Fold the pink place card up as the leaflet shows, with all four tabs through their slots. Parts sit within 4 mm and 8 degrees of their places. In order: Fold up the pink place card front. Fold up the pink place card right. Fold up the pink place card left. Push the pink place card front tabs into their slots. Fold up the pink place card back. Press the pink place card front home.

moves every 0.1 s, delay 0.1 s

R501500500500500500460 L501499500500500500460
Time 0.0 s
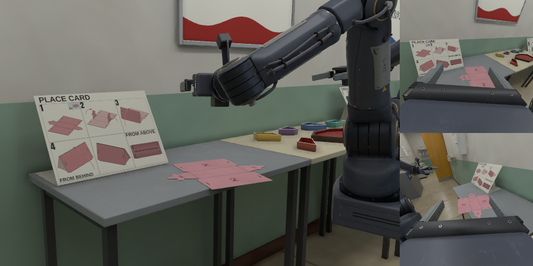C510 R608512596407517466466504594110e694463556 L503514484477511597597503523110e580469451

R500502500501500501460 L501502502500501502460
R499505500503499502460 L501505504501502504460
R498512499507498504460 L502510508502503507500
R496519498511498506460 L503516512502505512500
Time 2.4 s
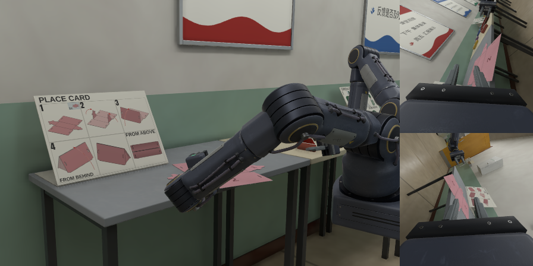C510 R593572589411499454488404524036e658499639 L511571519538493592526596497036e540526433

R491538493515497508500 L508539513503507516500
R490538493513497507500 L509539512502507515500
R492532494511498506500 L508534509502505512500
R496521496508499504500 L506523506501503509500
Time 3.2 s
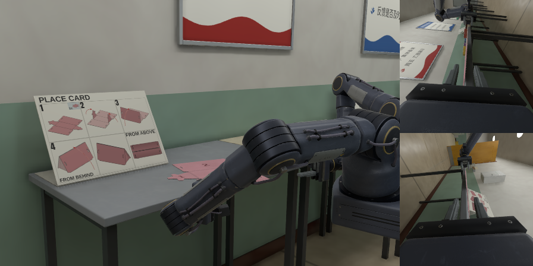C510 R588591585414500450500400500036e649521647 L515591525550500587500600500036e534540439

hold
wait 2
R501499500 L501498500
hold
hold
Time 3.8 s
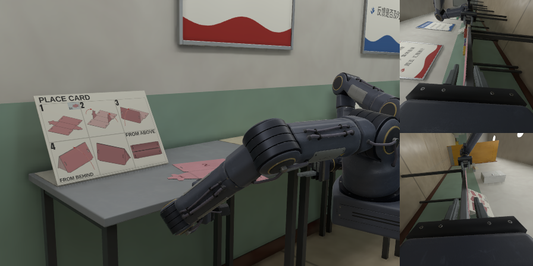C510 R588591585414500450500400500036e649521647 L515591525550500587500600500036e534540439

L502499501500500500488
L505499506
L508499512
L510499516
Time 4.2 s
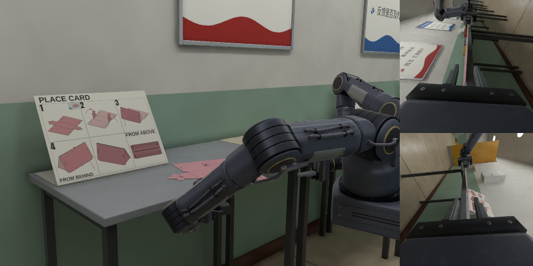C510 R588591585414500450500400500036e649521647 L517591527550500587500600500024e534540440

L511499518
L512499518
L511499518
L508499513
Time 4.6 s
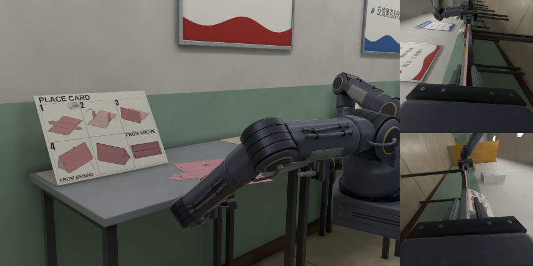C510 R588591585414500450500400500036e649521647 L522591536550500587500600500024e533540441

L506500508
L503500503
L501499501
L501499500500500500476
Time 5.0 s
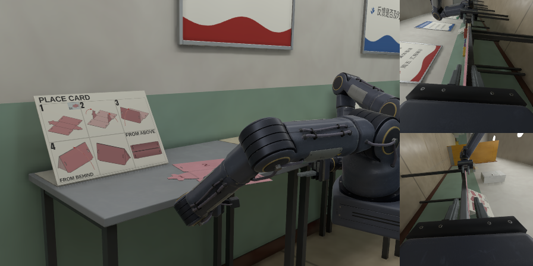C510 R588591585414500450500400500036e649521647 L523591538550500587500600500024e532540442

hold
hold
hold
hold
hold
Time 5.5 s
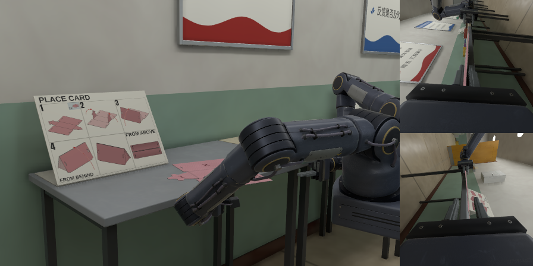C510 R588591585414500450500400500036e649521647 L523591538550500587500600500002e532540442

L501499500
L506498503500497501500
L513497507500494501500e508500488
L522497511500491500500
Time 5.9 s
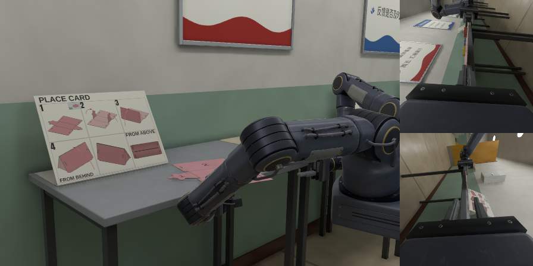C510 R588591585414500450500400500036e649521647 L525591539546501589500600500001e534539439

L529497516500488500500
L533498518500486500500
L534499518501486500500
L533500518501486500500
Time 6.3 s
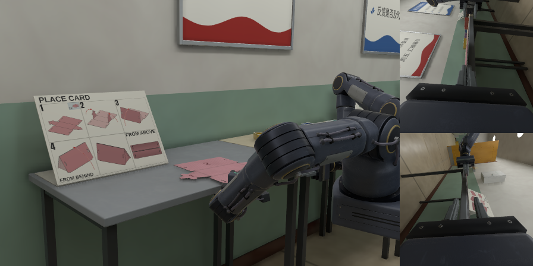C510 R588591585414500450500400500036e650521647 L539590547527500596500600500001e541543430

L533500518500485500500
L533500517500486500500
L532500515500487501500
L525500512500490501500
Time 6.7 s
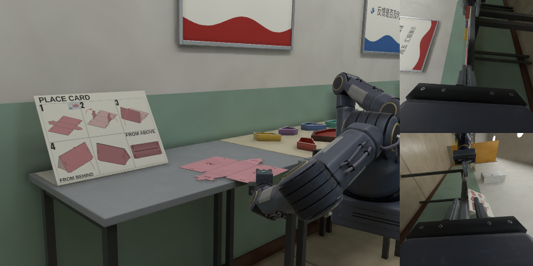C510 R588591585414500450500400500036e649521647 L554590555504500600500600500001e554565422

L516501507500493500523
L508501504
L503500501
hold
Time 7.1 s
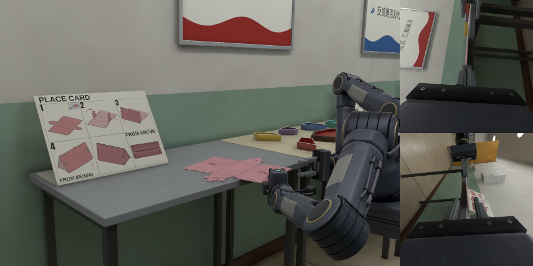C510 R588591585414500450500400500036e649521647 L557591556499500600500600500001e562575421

hold
hold
L501499498
L504499490
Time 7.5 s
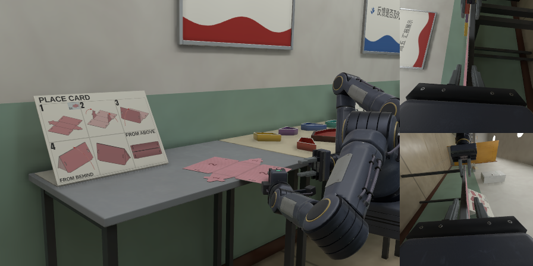C510 R588591585414500450500400500036e649521647 L557591556500500600500600500024e562575421

L507499483500500500536
L505500488
L502500496
hold
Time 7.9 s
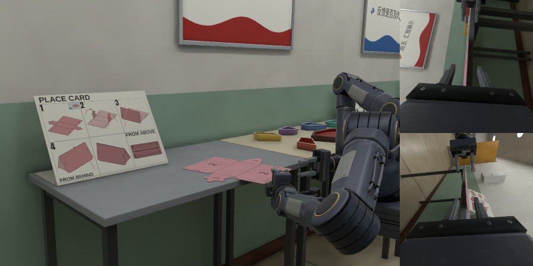C510 R588591585414500450500400500036e649521647 L559591551500500600500600500060e565570418

hold
L501499497500505500500
L501499493500510500500
L501500490500514500500
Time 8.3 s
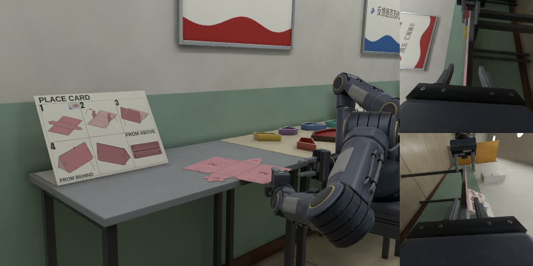C510 R588591585414500450500400500036e649521647 L559591549510500600500600500060e558563419

L502498489500516500500
L501490489497514497500
L501479491494510494500
L501469495491504491500
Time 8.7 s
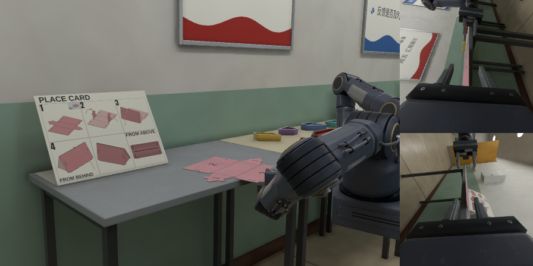C510 R588591585414500450500400500036e649521647 L559585545528505596507600493060e547540424

L500463499488498489500
L500463500488496489500
L500462500488496489530
L499466503488495489500
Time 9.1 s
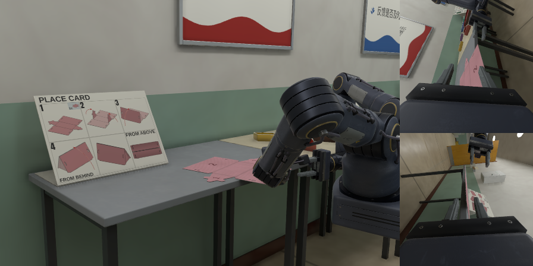C510 R588591585414500450500400500036e649521647 L558569545525520595524594474060e551511428

L497473507488495489500
L494479511488496488500
L491485514488496488500
L489491518488495489500
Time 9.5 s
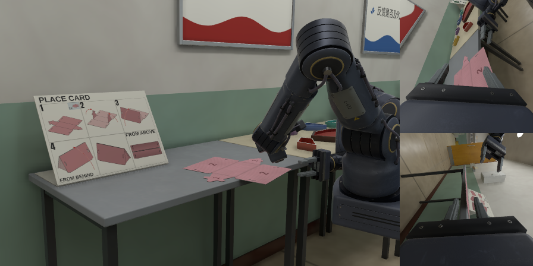C510 R588591585414500450500400500036e649521647 L555561551523534591542581459090e557489440

L488496520488495489500
L487498522487495489500
L486499522487495489500
L487498522488496489500
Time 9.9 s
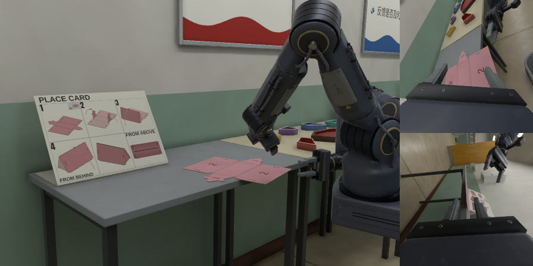C510 R588591585414500450500400500036e649521647 L550560560524546586555566449090e556481454

L487498521488496489500
L487498521487495489500
L488498522487495488500
L488498522487495488500
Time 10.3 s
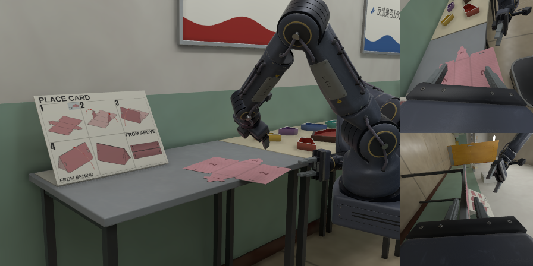C510 R588591585414500450500400500036e649521647 L544559570528557577569544442090e553478468

L487498521487496489500
L488497521488496489500
L488497521488495489500
L488498521487495489500
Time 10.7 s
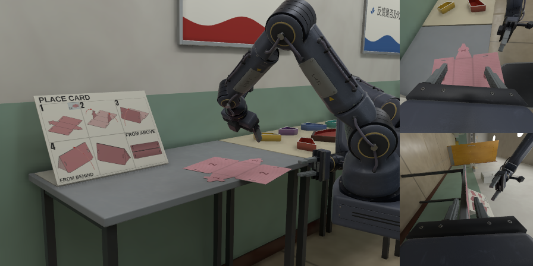C510 R588591585414500450500400500036e650521647 L538559581535567565579517441090e549478481

L489498519488496489500
L492498515491497492500
L495498509494498495500
L498499504497499497500
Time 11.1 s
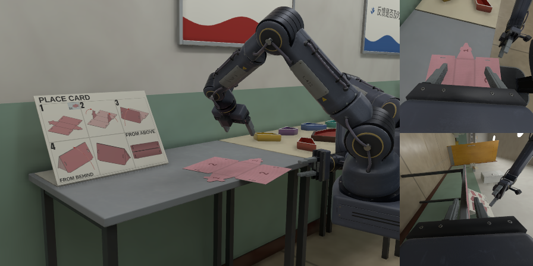C510 R588591585414500450500400500036e650521647 L534558587540571558582500443090e547480492

L500499501
hold
hold
R494499497500501500488 L507508509499500501496
R487500494500503500500 L514517520498500502500
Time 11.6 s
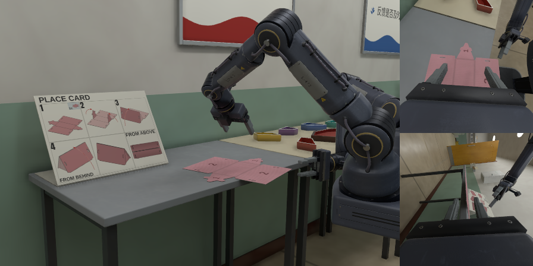C510 R588591585413500450500400500036e649521647 L534558587540571558582500443090e546481494

R482500492500505500500 L520523528497500503500
R480500491500505500500 L521524530496499503500
R480499491500505500500 L522524530495499503500
R480500491501506500500 L521525530496500504500
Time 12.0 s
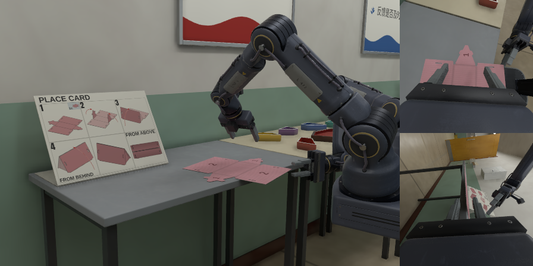C510 R579591582410500456500400501024e644526647 L543569600537576553582499443086e546484508

R480500491501506500500 L522526531496500504500
R482499492500505500500 L521525530496499503500
R487499494500504500500 L518519524497500503500
R492499496 L512513516498500502500
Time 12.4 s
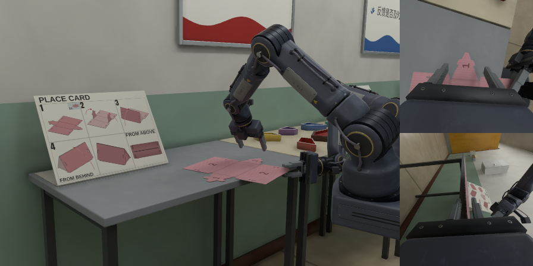C510 R570591579407500464500400500024e639530646 L553581614533581548582500443086e550489523

R496499497500501500500 L506506508
L502501502
hold
R501500499500500500476
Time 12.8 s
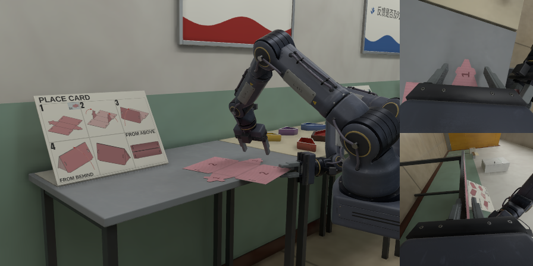C510 R569591578406500465500400500024e638531646 L555583617532582547582500443086e551490526

hold
hold
hold
hold
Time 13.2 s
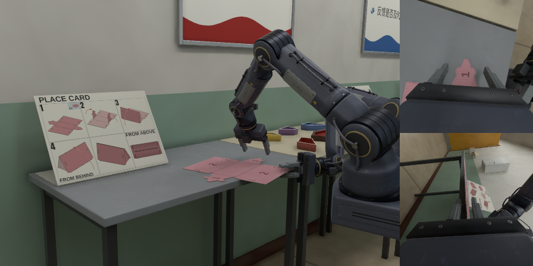C510 R569592578406500465500400500020e638531646 L555583617532582547582500443086e551490526

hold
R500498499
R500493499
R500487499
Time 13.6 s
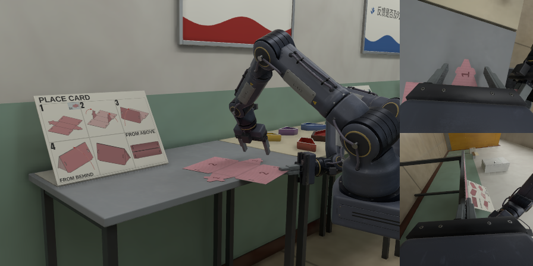C510 R569590578406500465500400500002e638530646 L555583617532582547582500443086e551490526

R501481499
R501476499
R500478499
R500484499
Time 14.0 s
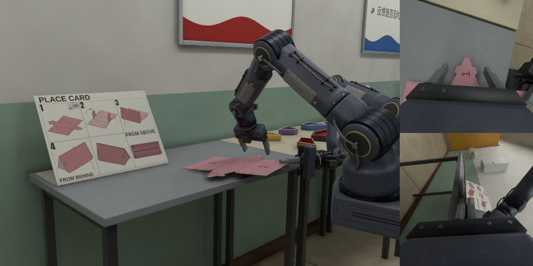C510 R569581578406500465500400500002e640520644 L555583617532582547582500443086e551490526

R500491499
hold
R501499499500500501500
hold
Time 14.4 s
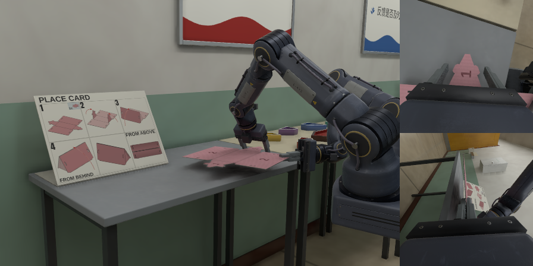C510 R569579578407500465500400500002e641518644 L555583617532582547582500443086e551490526

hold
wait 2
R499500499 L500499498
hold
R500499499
